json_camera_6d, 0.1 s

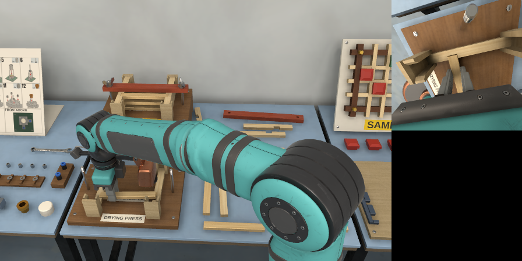R -231 176 1008, 2 78 63, 7 -63 78, 19. Camera 802, -2 -78 -63
{"arm": {"position": [-0.231, 0.176, 1.008], "rotation": [-0.998, -0.027, 0.063, 0.066, -0.627, 0.776], "gripper": 0.019}}

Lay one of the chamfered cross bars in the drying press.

{"arm": {"position": [-0.231, 0.159, 0.994], "rotation": [-0.998, -0.028, 0.063, 0.066, -0.628, 0.775], "gripper": 0.011}}
